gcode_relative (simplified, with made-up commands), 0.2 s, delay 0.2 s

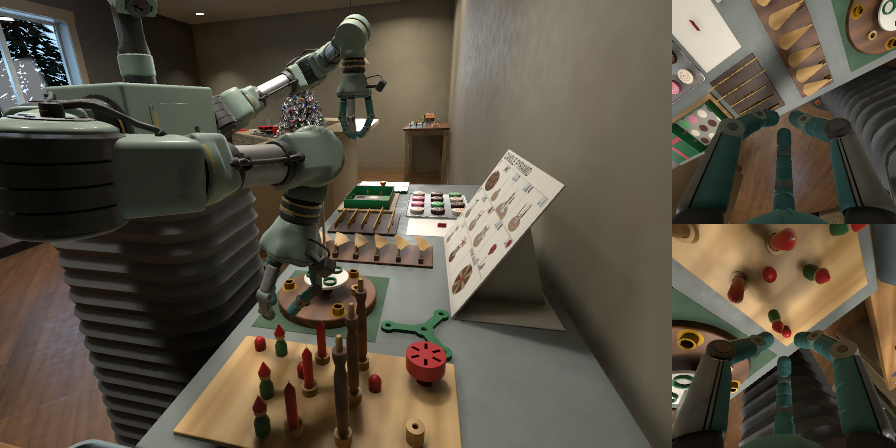R 397 -221 100, -27 -9 -96, -90 -32 28, 28, tips 0 -22 147, 19 11 147, -19 11 147. L 424 297 321, 0 0 -100, -1 -100 0, 14, tips 0 15 147, 13 -8 147, -13 -8 147. Base. Camera 614 -659 401, -24 91 -33, 97 24 -4

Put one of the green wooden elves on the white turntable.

T1 G91 G1 X0.0 Y-0.4 Z-0.1 A0.0 B0.0 C0.0 S28.1
